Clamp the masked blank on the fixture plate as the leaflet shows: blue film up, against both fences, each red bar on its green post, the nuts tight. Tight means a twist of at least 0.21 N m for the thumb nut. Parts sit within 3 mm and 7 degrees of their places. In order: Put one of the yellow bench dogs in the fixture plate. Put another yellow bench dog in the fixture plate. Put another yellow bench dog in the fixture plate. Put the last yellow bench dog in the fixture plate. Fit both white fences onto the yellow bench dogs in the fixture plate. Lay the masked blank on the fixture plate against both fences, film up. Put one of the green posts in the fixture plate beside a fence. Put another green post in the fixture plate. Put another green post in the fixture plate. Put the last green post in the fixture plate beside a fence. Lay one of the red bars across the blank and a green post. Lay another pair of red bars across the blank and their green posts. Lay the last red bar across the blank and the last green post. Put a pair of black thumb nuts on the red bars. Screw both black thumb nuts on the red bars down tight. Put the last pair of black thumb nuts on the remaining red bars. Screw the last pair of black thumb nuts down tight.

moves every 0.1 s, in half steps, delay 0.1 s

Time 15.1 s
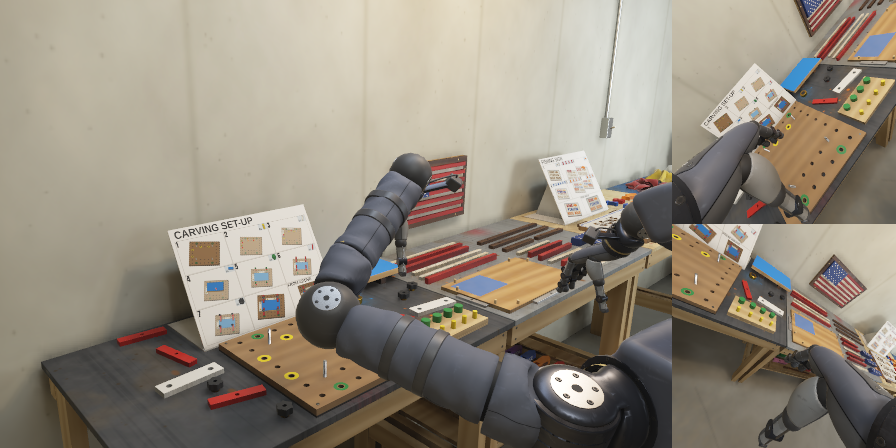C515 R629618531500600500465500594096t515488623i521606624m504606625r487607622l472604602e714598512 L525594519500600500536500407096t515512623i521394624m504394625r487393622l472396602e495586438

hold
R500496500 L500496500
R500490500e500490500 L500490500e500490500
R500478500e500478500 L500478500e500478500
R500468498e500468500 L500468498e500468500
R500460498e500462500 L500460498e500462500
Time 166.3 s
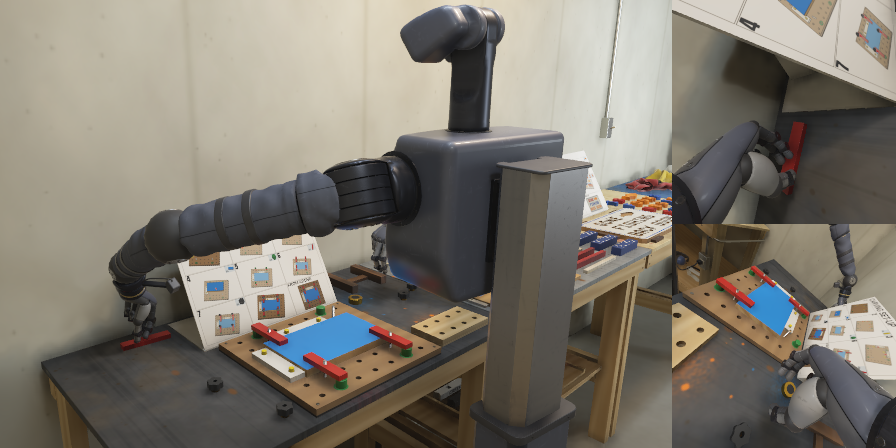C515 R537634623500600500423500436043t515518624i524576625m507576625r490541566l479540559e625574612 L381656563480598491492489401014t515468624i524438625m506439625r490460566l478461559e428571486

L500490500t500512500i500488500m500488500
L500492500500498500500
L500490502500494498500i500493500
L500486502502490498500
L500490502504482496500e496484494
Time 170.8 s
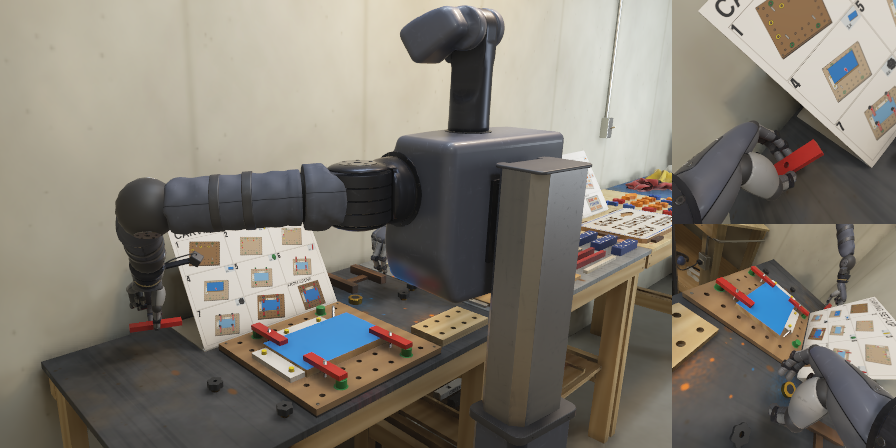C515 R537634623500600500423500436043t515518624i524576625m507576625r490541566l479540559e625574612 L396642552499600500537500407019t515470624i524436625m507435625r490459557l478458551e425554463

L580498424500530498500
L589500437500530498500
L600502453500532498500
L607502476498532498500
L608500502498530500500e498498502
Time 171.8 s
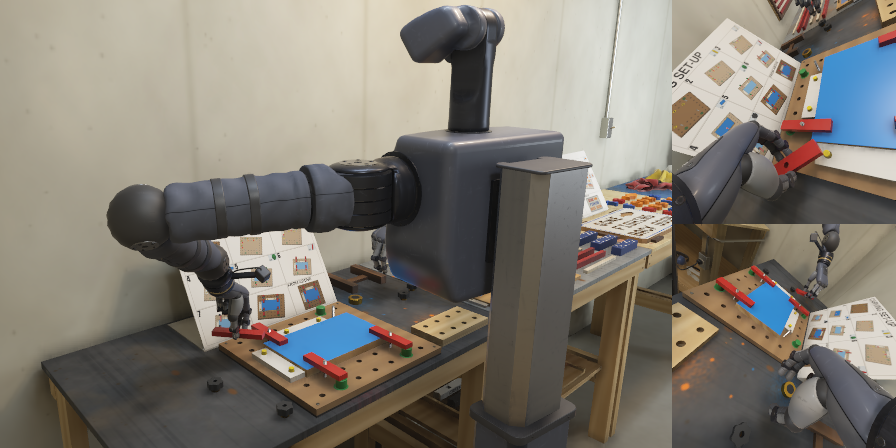C515 R537634623500600500423500436043t515518624i524576625m507576625r490541566l479540559e625574612 L446642542500600500481500402019t515470624i524436625m506435625r490458556l478458551e427554451

L582500574500530500500
L582498574500530500500e496502612
L582498574500528500500e502498610
L580498574502528500500e512500612
L580500574502530498500
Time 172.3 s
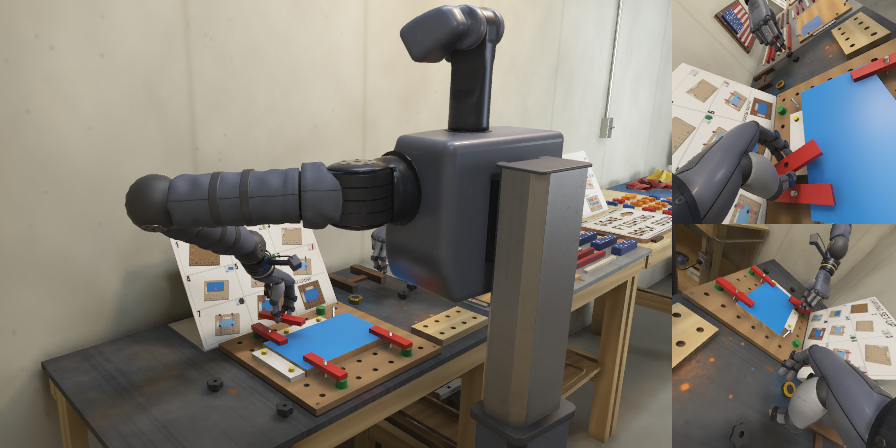C515 R537634623500600500423500436043t515518624i524576625m507576625r490541566l479540559e625574612 L469642563499600499454499411019t515470624i524436625m506435625r490458556l478458551e424555481

L580498574500530498500
L580498572500528500500
L573498564502526500500
L563500555502524500500
L542504540500518500500e529510553
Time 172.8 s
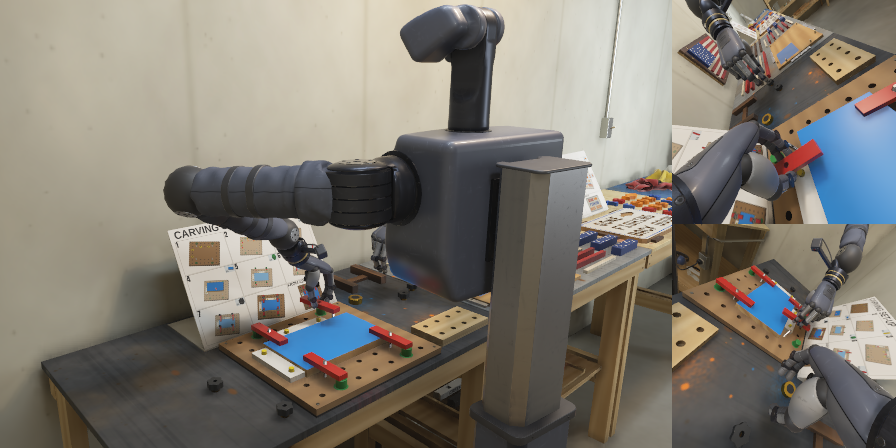C515 R537634623500600500423500436043t515518624i524576625m507576625r490541566l479540559e625574612 L490642582500600500432500427019t515470624i524436625m506435625r490458556l478458551e432557509

L525508525500510500500e520508533
L513506511502506500500
L504502504
hold
hold
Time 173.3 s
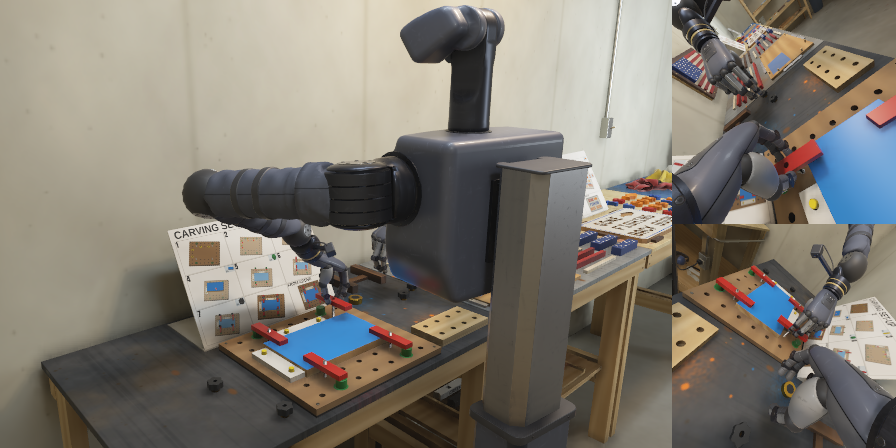C515 R537634623500600500423500436043t515518624i524576625m507576625r490541566l479540559e625574612 L497643589500600500425500434019t515470624i524436625m506435625r490458556l478458551e437560517

hold
L500502496
L500504494502500498500
L500506496
L500508498
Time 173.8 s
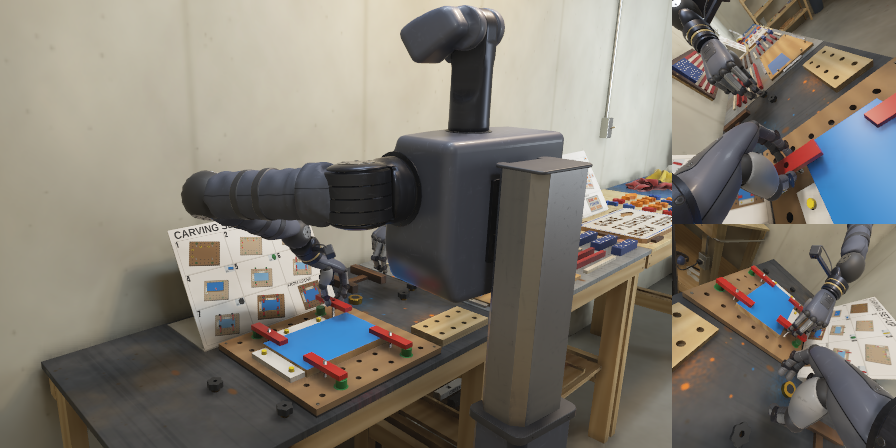C515 R537634623500600500423500436043t515518624i524576625m507576625r490541566l479540559e625574612 L497644588501600501425501434019t515470624i524436625m506435625r490458556l478458551e436560516

L500512500
L500514500
L500514500
L500514500
L500514500
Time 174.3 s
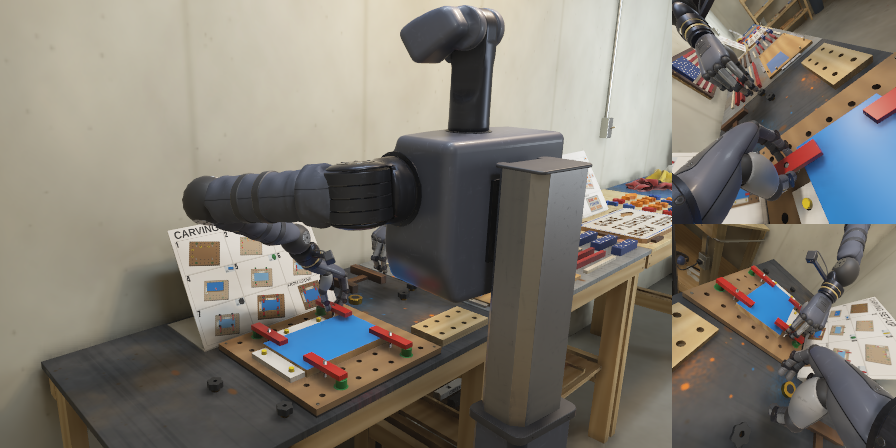C515 R537634623500600500423500436043t515518624i524576625m507576625r490541566l479540559e625574612 L497647588501600501425501434019t515470624i524436625m506435625r490458556l478458551e437563516

L500512500
L500508500
hold
hold
R506500506 Lt501493498i499504499m500503499
R510502509 L500500498t500501500i500501500m500501500
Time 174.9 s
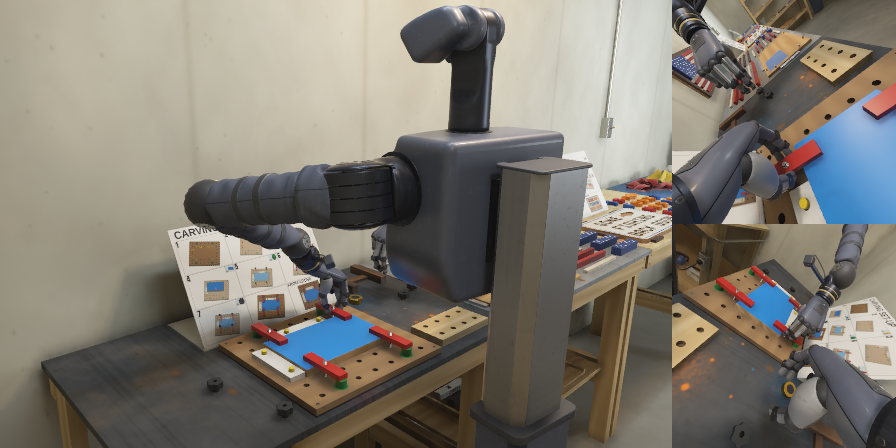C515 R537634623500600500423500436043t515518624i524576625m507576625r490541566l479540559e625574612 L497650588501600501425501434019t515470624i524436625m506435625r490458556l478458551e437564516

R517502513 Lt500502500i500498500m500499500
R519502517 L500496500t500502500i500497500m500497500
R523504521 L500480500t500503500i500496500m500496500
R527506523 L498464498500498500500t500505500i500495500m500495500r500501502l500501501
R529514525 L489460489500490500500t500505500m500496500r500503503l501503503e487460489
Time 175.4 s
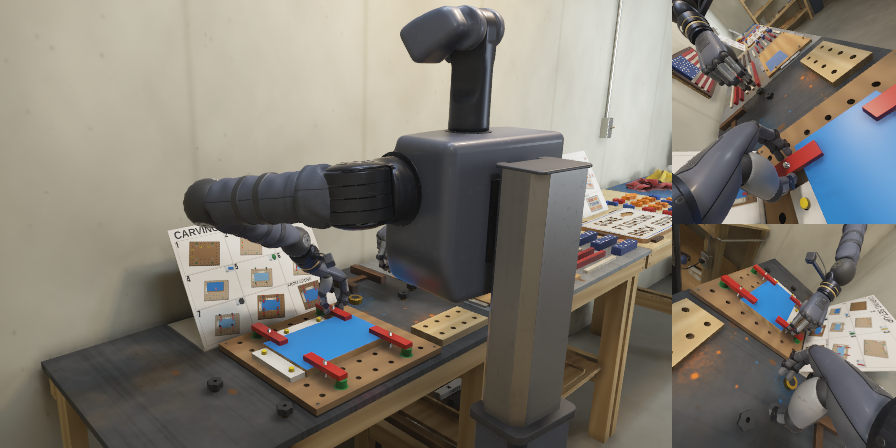C515 R541634627500600500423500436043t515518624i524576625m507576625r490541566l479540559e627574611 L497649588501600501425501434025t515472624i524433625m506433625r490458556l478458551e437563516

R527526523 L481464477500480500500t500504500i500497500m500497500r500501506l500501504
R521536517 L470478463498470500500t500506500i500495500m500495500r500500504l500501503
R513540511 L464490454498464500500r500500503l500499504
R506540508 L461498450500462500500r500500502l501501504
R504536504 L461500450500462500500r500500502l501501504
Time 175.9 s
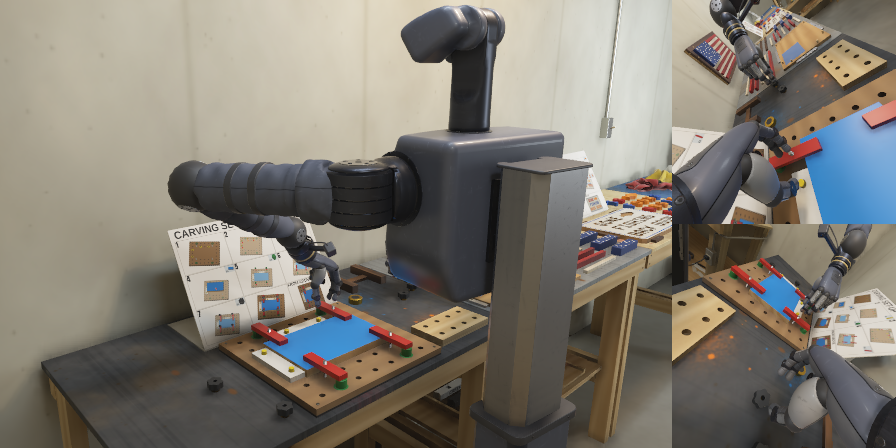C515 R548642633500600500423500436043t515518624i524576625m507576625r490541566l479540559e628576610 L491641581500600501440501420041t515481624i524425625m506425625r490460562l478460556e431554507

R502530502 L459500452500462500500r500500502
R502526500 L459500452500462500500r500500502
R502520500 L461500452500462500500r500500502
R500516500 L461500452500462500500
L461500452498462500500
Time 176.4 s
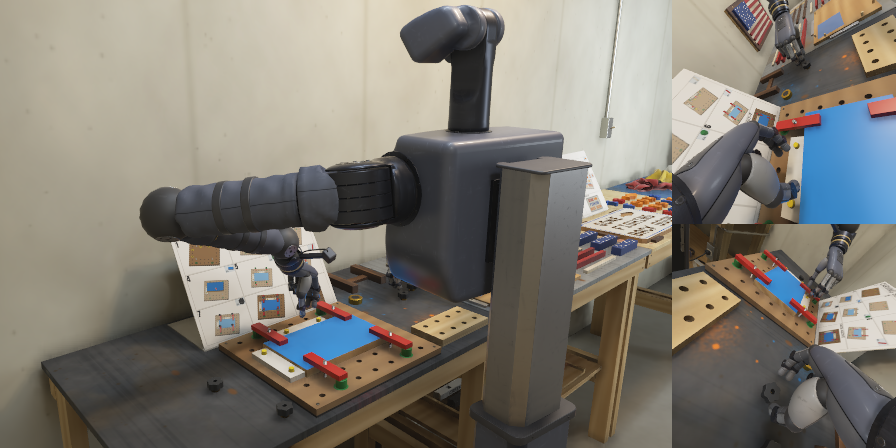C515 R548650633500600500423500436043t515518624i524576625m507576625r490541566l479540559e627580609 L480640567500600501473501404043t515482624i524424625m506424625r490460565l479461560e426563486

R500502500 L459502452498462500500
L461502452500462500500
L461500450500464500500e501498442
L461500450500464500500
R500500500 L459500452498462502500
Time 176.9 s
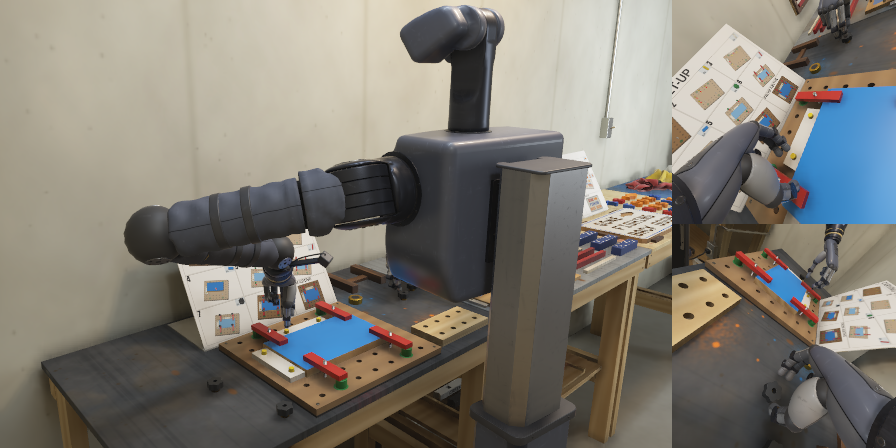C515 R548651633500600500423500436043t515518624i524576625m507576625r490541566l479540559e626580609 L470641555500600501505501400043t515482624i524424625m506424625r490460566l479461560e425565468

L461502452498462500500
L461502452500462500500
L461500450500462500500
L459500450498462500500
L459502452498464500500
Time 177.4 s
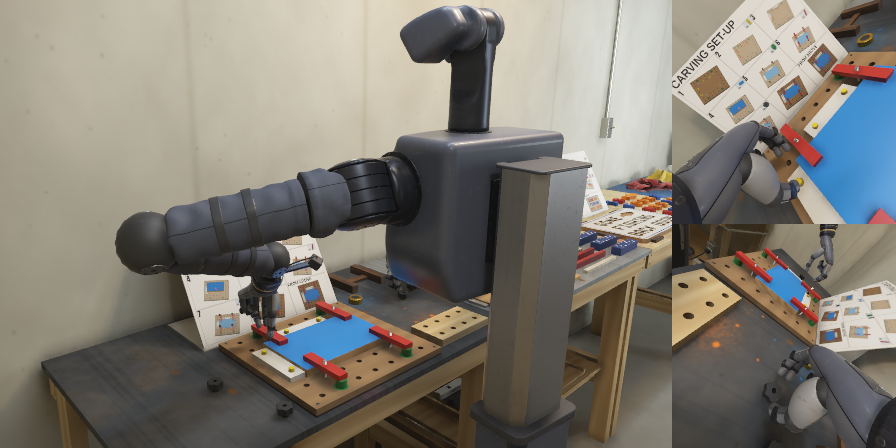C515 R548651633500600500423500436043t515518624i524576625m507576625r490541566l479540559e626580609 L458641541500600501544501410043t515482624i524424625m506424625r490460566l479461560e428564454

L461502452500464500500
L461502452500462500500
L461504452498462500500
L461508452498462500500
L459510452500462502500
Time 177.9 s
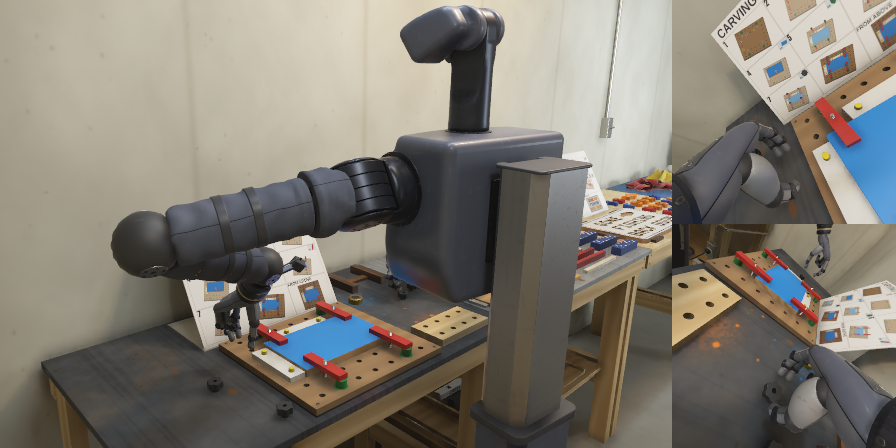C515 R548651633500600500423500436043t515518624i524576625m507576625r490541566l479540559e626580609 L448641527500600500572500431043t515482624i524424625m506424625r490460566l479461560e430562443

L462516454500462500500
L464520456498464500500
L470526463498468500500
L479530473500472500500
L487528485500478500500
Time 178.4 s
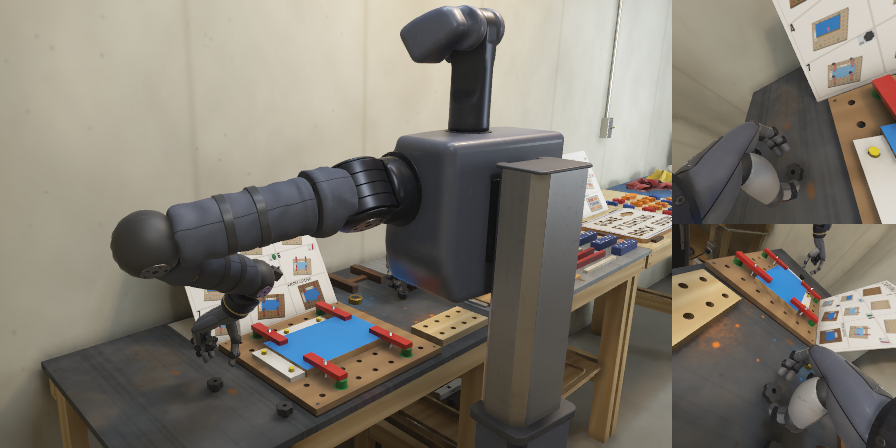C515 R548651633500600500423500436043t515518624i524576625m507576625r490541566l479540559e626580609 L438646515500600500591500460043t515482624i524424625m506424625r490460566l479461560e432560439

L496522496500484500500e491508520
L500514500498492500500
hold
L502502500
hold
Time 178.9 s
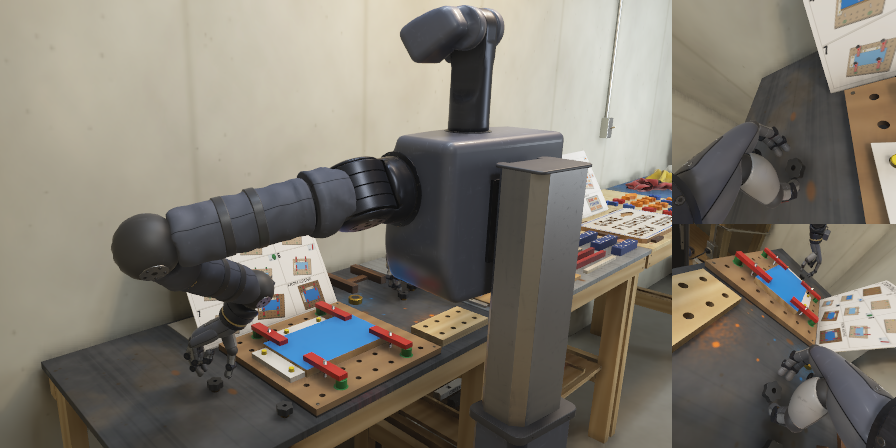C515 R548651633500600500423500436043t515518624i524576625m507576625r490541566l479540559e626580609 L436651513500600500596500471043t515482624i524424625m506424625r490460566l479461560e431562442

hold
hold
R500510500 L500510500
R500520500 L500520498
R500526500 L500526498500498500500
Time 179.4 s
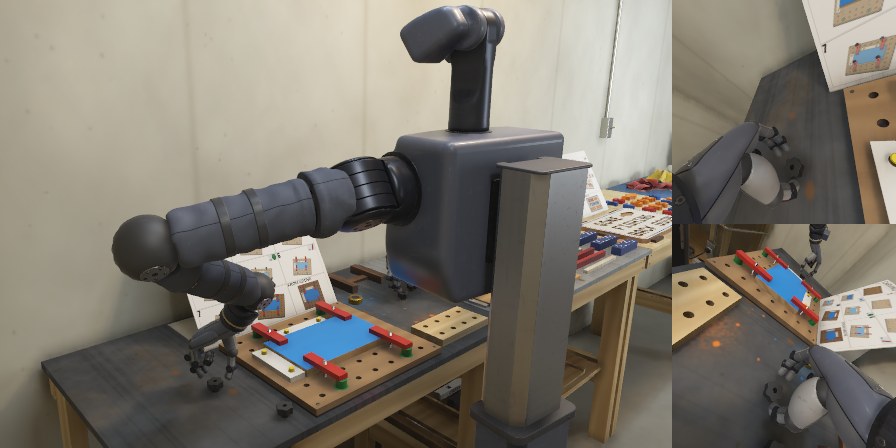C515 R548653633500600500423500436043t515518624i524576625m507576625r490541566l479540559e626580609 L436653513500600500596500471043t515482624i524424625m506424625r490460566l479461560e431563443

R500526500t500504500i500497500m500496500e492504500 L500524500t500496500i500504500m500504500
R500520500t500512500i500489500m500489500 L500518500t500489500i500512500m500512500
R500510500i500489500m500489500 L500512500t500489500i500512500m500512500
Rt500501500i500498500m500499500 Lt500496501i500501500m500501500
Rt500503499i499500499m499500499r500500499 Lt501497499i499500499m500500499r500500499l500500499
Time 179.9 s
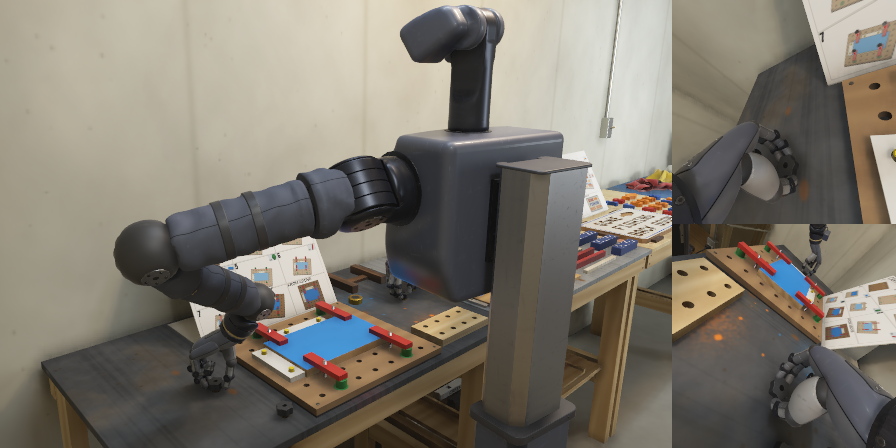C515 R548657633500600500423500436027t515526624i524568626m507567625r490541566l479540559e624582609 L436657513500600500596500472027t514475624i524434626m506433626r490460566l479461560e430565445

Rt501509498i499498499m499498499r500500497l500500498 Lt501491498i499503499m500503498r500500497l500500498
Rt501513497i499495499m500495498 Lt502488496i499506498m500507497l501500497
Rt501511497i499494499r500500497l501500497 Lt501489497m500506498r500500497
Rt501511497i499492498m500493498r500500497 Lt501487497i499508498m500508498r500500497l501499497
Rl501501498 L500498500m500507498r500500497
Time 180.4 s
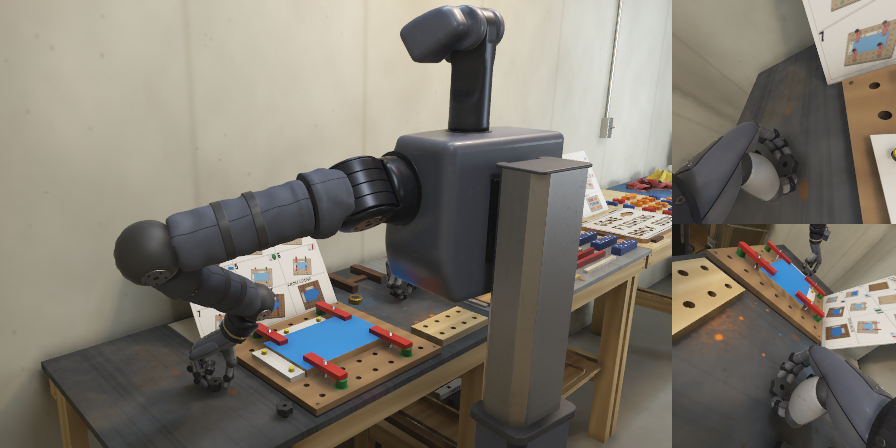C515 R548658633500600500423500436026t515528623i524569625m506568624r490541562l479540556e624582609 L436658513500600500596500472026t515473624i524433625m506433625r490460562l479461557e430565445

R500488500r500500497l500500498 L500486500500504500500r500500497l500500498
R500476500i499493499l500500498 L500472502500508500500r500499497l500500498
R496462496500498500500 L502462504500516500500
R489454489500496500500m500495499r500501497l500501498 L506458508500524500500i499506499r500499498l500499498
R475452477500494500500 L511456517502530500500
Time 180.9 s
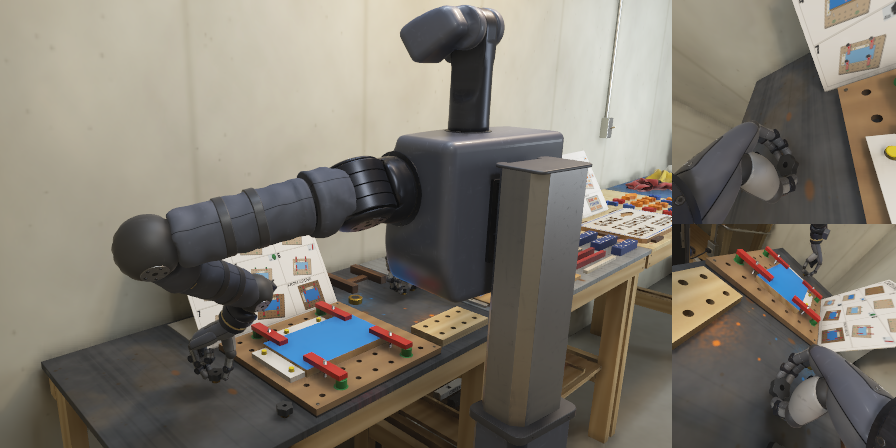C515 R548652633500600500424500436026t515527624i524568625m506567625r490541559l479540554e625580609 L436651514500600499593500464026t515474624i524433625m506433625r490459558l479460553e431562442

R462454468500494500500 L515456527502536500500
R450462459500494500500t501512497r499501499l500501499 L520464537500538500500r499499499l500499499
R441472451500494500500 L524472545500536500500
R439484449500494500500e467498512 L527482549500536500500
R439488449500494500500 L527488549500536500500r500498499
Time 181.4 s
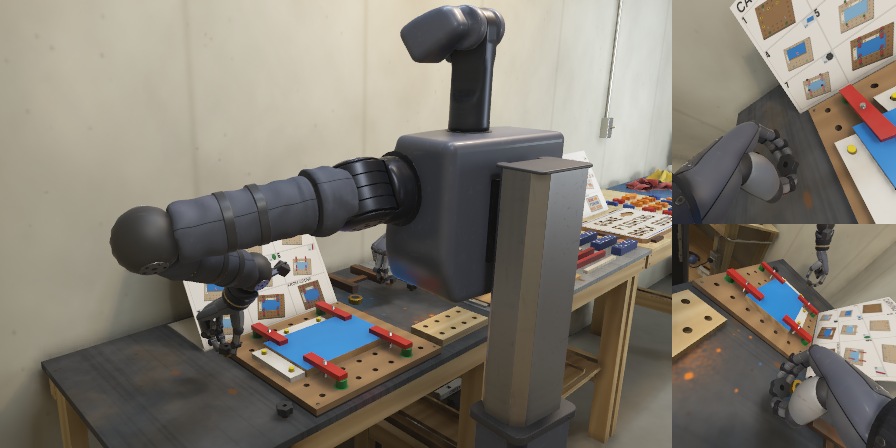C515 R535642622500600500427500431026t515527624i524568625m506567625r490542556l478542552e622578611 L442642523500600500576500435026t515474624i524433625m506433625r490458557l478459551e432559439

R439492447498494500500 L527492549500536500500
R439494445498494500500 L529494551502536500500
R439498447500494502500 L529498551500536498500
R437500447500494502500 L529498551500536498500e488504541
R437500447500494500500 L529498551502536500500
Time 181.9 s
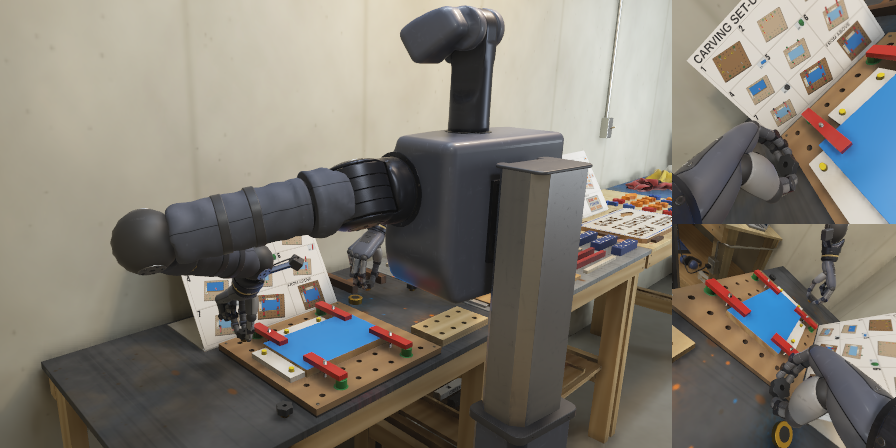C515 R518640608500600500431500427026t515527624i524568625m506567625r490542556l478542551e610580613 L449640537500600499549499413026t515474624i524433625m506433625r490457556l478459551e429562446

R439500447500494500500 L529500549502536500500t500487496m500506498
R443500449500494500500e444502501 L529500549500536500500
R446498453500494500500 L529498549500536500500
R452498460500494502500 L524500545500532500500
R462502466 L520502537500528500500
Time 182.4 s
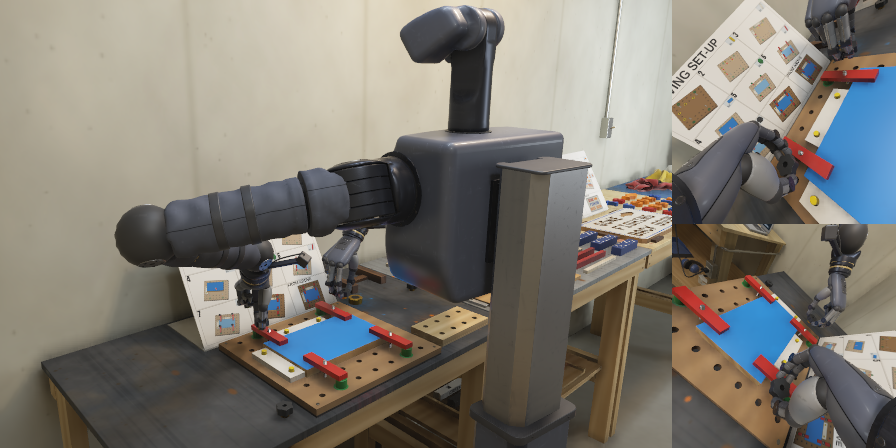C515 R502640594500600500436500423026t515527624i524568625m506567625r490542556l478542551e595582613 L457640550500600500517500401026t514474624i524433625m506433625r490457556l478459551e426563458

R475506475500498500500 L515504525502520500500
R485508485500498500500 L509506514502514500500
R494504492 L504506504500508500500
R498502496
L500500500
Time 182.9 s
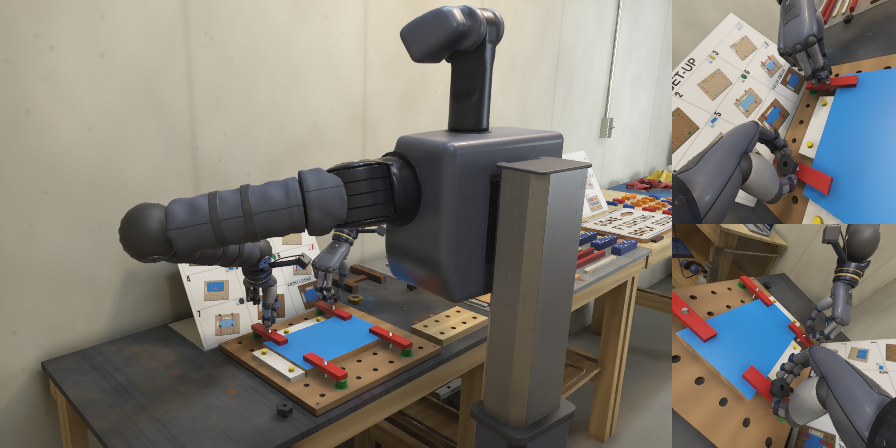C515 R497641589500600500437500422026t515527624i524568625m506567625r490542556l478542551e588584611 L459642555500600500502500400026t514474624i524433625m506433625r490457556l478459551e425563464

R500500500
hold
hold
R500506500 L500508500
R498514500 L502514502
R498514500 L502512502
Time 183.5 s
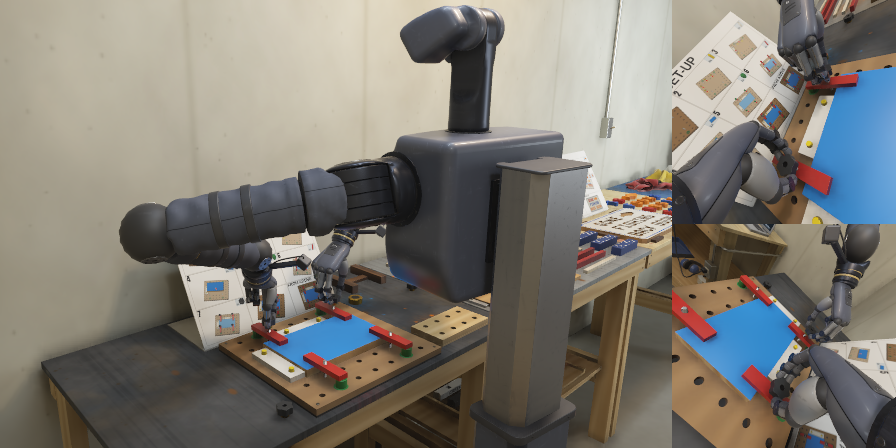C515 R497642589500600500437500422026t515527624i524568625m506567625r490542556l478542551e588584611 L459643555500600500503500400026t514474624i524433625m506433625r490457556l478459551e425564465

R500508500 L500506500
L500502500
hold
hold
R500500500500522500500t501516496i499492498m500492497r500501499 L500502500500524500500t501482496i499508498m499508498e496480506
R500500498500544500500t501517496i499491498 L500502500500546500500t501481495i499509498
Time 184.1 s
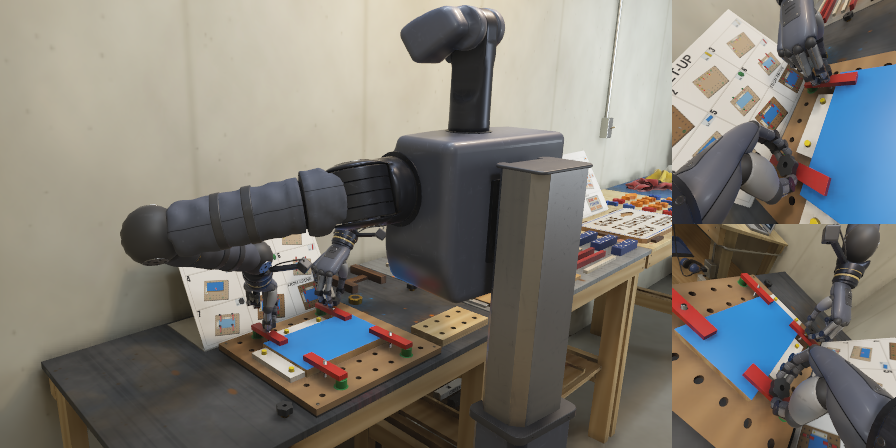C515 R497644589500600500437500422026t515527624i524568625m506567625r490542556l478542551e588585611 L460644556500600500503500400026t514474624i524434625m506433625r490457556l478459551e426565465

R500500498500548500500t501519495i499490497m500491496 L500500502498548500500m500509498e493458524
R500500500500544500500t502519495 L500500502498544498500
R500500500500542500500 L500502500500542498500
R500500500500542500500 L498502500500542500500
R500502500500544500500t504520495i498492498m499491497 L498502500500544502500e499494516
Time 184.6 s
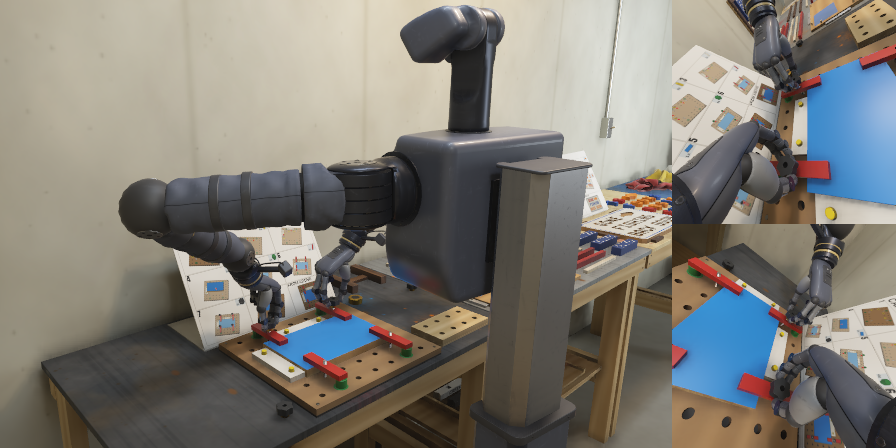C515 R497644589500600500411500454025t513527624i524566625m507566624r490543556l478542551e595585612 L460644556500600500462500407025t514474624i524434625m506434625r490457556l478459551e424554471

R500502500500550500500 L500502502500550502500e502532502
R500500500500556500500e513528485 L500502500498556500500e504550500
R498502500500558500500 L498502500500558498500e504546508
R498502500500568500500 L500502500500568498500
R498502500500588500500 L500502500498588500500
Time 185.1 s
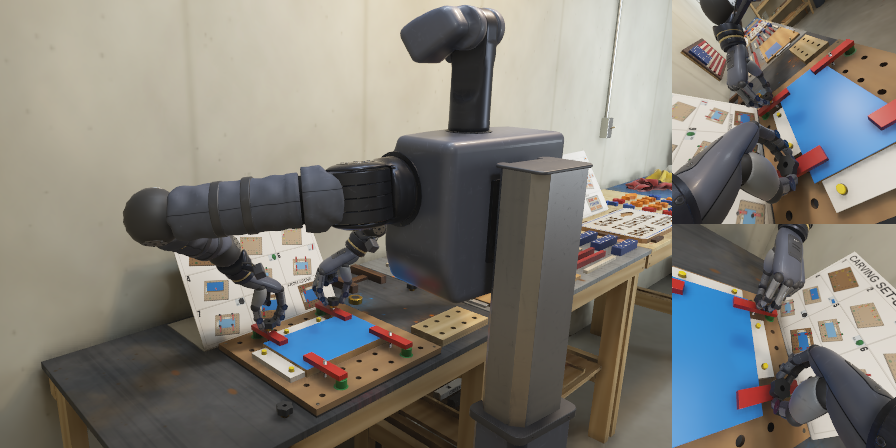C515 R497644589500600500400500500025t514527624i524567625m506566625r490543556l478542551e599590609 L460644556500600500424500435025t515474624i524434625m506434626r490457556l478459551e425560473

R498502502500602500500 L500502500498602500500
R498502502500606500500 L500502500500606500500
R498502502500608500500e427554446 L500502500500606500500e521508595
R498502502502608498500t504520494 L500502500498606500500
R498502502502586498500 L500502502498586502500
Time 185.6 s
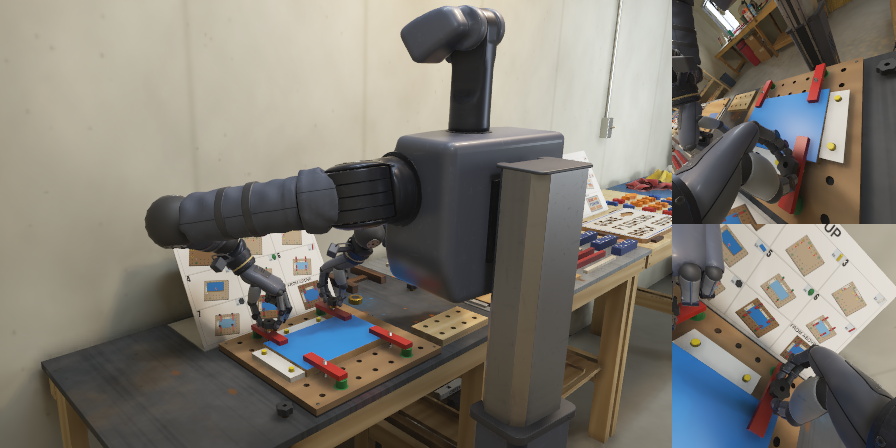C515 R497644589499600499439500579025t514526624i524567625m506566625r490543556l478542551e589606597 L460644556500600501402500520025t515474624i524434625m506434626r490457556l478459551e428566493

R498502502502546498500 L500500502498546502500
L500500500
hold
hold
R500502502500504498500t503511497i499496499m500496498 L500502500498506500500t499489497i499505498m500505498
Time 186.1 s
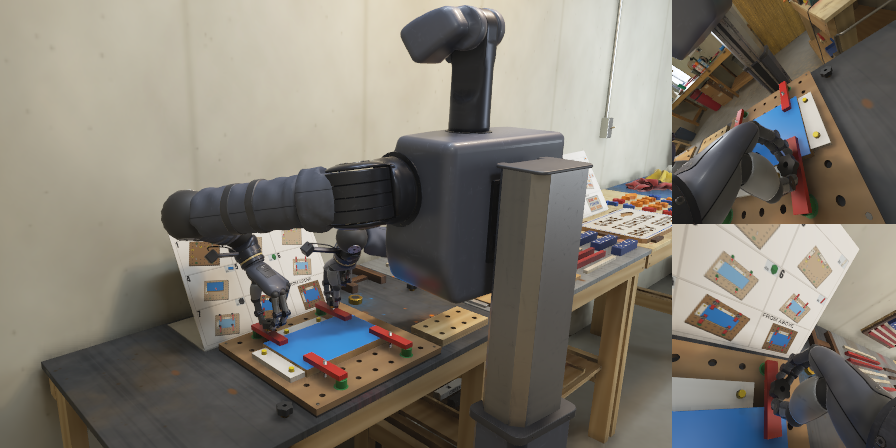C515 R497644589499600500475500597025t514526624i523566625m506566625r490543556l478542551e579611590 L460644556500600500417500556025t515474624i524434626m506434626r490457556l478459551e431566502

R500502500500510500500t500501500i500499500m500499500 L500502500498512500500t500499500i500501500m500501500
Rt500499500i500501500m500501500 Lt500501500i500498500m500499500
R500502500500502498500t500498500i500503500m500503500 Lt500502500i500497500m500497500
Rt501497500i500504500m500504500 Lt500503500i500496500m500496500
R500500500500496500500t500497500i500504500m500504500 L500500500500496500500t500503500i500496500m500496500
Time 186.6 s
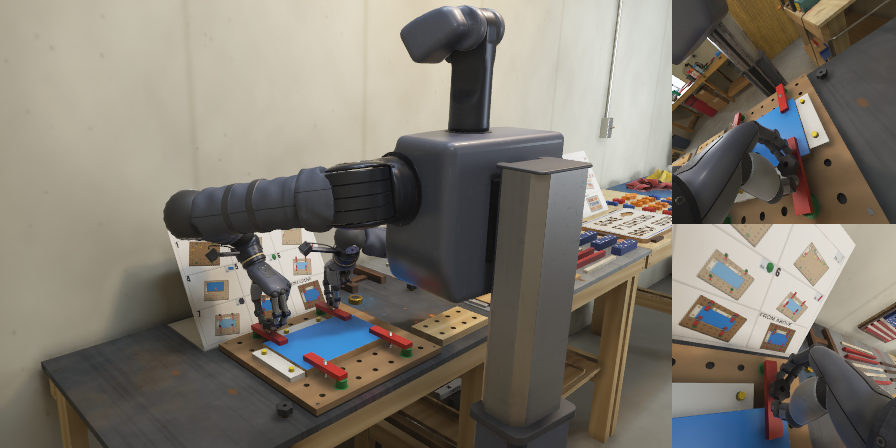C515 R497644589500600500480499598029t513524624i524568625m506567625r490543556l478542551e578611589 L460644556500600500421501561029t516476624i524432625m506432626r490457556l478459551e431566503

R500500500500478500500t500497500i500501500m500502500r500500501e517488519 L500500500500478500500i500497500m500496500r500501502l500501502e493494484
R500500500500452500500t501499500i500501500m500501500r500499502l500500503 L500500500500454500500t499501500r500502503
R500500500500424500500m500501500r500498506l501498505 L500500500500426502500r500502507l501502505
R502500500498402500500r500499504l500499503 L500500498502404502500r500500504l501501503e476496417
R502498500498392500500l501498504 L500498498502394500500r500501503
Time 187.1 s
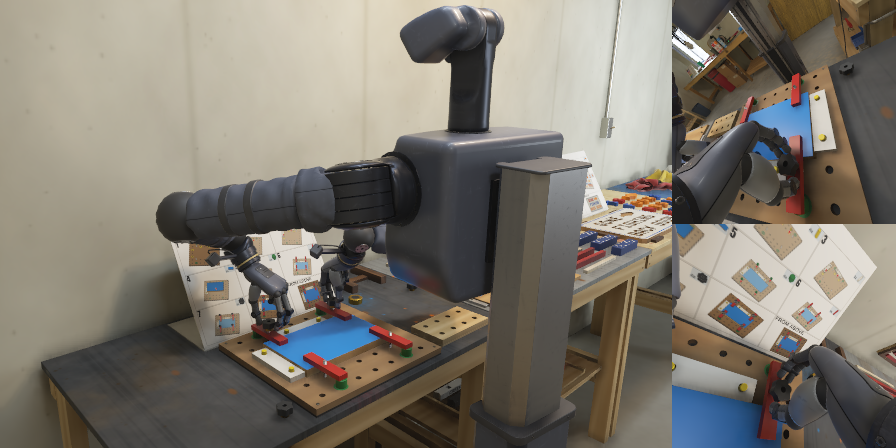C515 R497644589500600501448500585036t514521624i524571625m506571625r490542559l478541554e586607595 L460644556500600499405500531036t515479624i524428625m506427626r490459560l478460554e429566496

R502498498500392500500r500498503e561436555 L500498500502392498500r500500502l500500502e483486407
R502498498500398500500m501500500r500498504l501499503 L500498500502398500500
R500498500498404500500l500500502e518426545 L500498500502406500500r500500502
R500498502498418502500r500500502 L500500500502420500500r500500502l500500502e496472458
R500498504498436502500r500501501l500500501 L500500500502436500500
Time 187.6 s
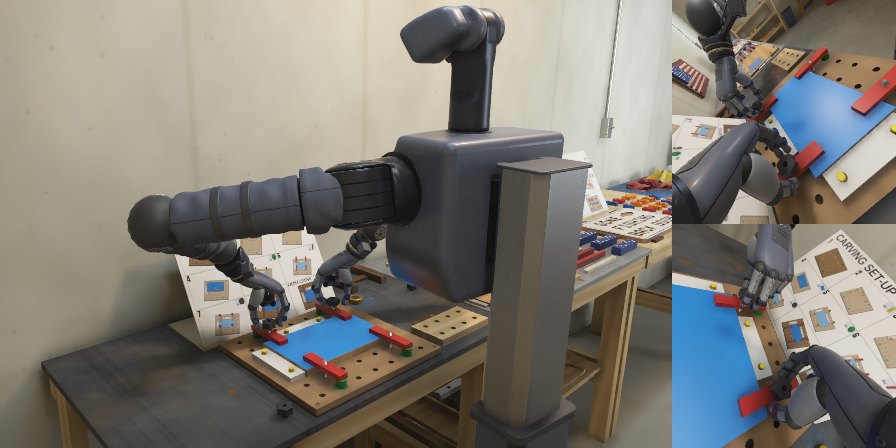C515 R497644588501600501401501514036t514521624i524572625m506572625r490539564l479539558e598590609 L459644556499600499415499447037t515479624i524428625m506427626r490459564l478461557e425562474

R500500502498446500500r500501501 L502498500502446500500r500501501
R498500502498448500500 L502498500500450500500r500501501
R498498500498446500500 L502500500500448498500e503516474
R500500500500444500500 L502500500500444498500e508546464
R500500500500442500500 L500500498500442500500e512556463
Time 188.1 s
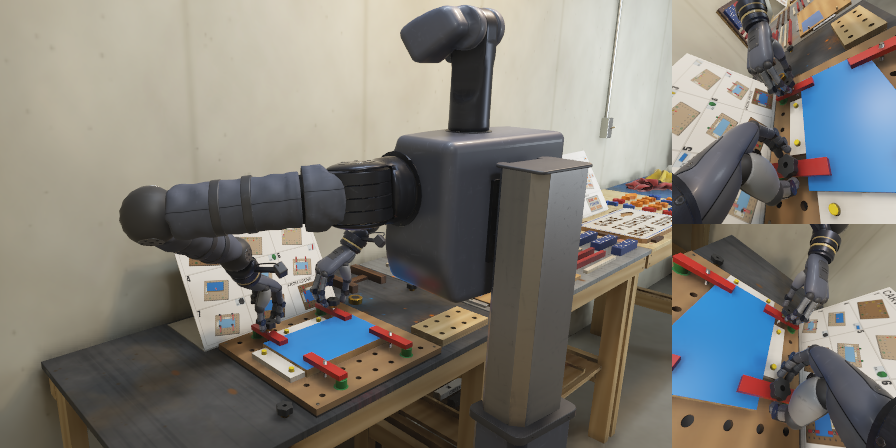C515 R497644589500600500410501457036t514521624i524572625m507572625r490540566l478539560e594583612 L460644556500600499457499410037t515479624i524428625m506427626r490460566l478461559e425559468

R500498498498440500500 L498500500500442502500e513554473
R500498500500428500500 L498500500500430502500e519568483
R500500502500412500500 L498500502500414502500e522578499
R498500500500402500500t501506500i500496500m500496500 L498500502500400502500t500495500i500505500m500506500
R498500500500396500500 L500500502502394502500
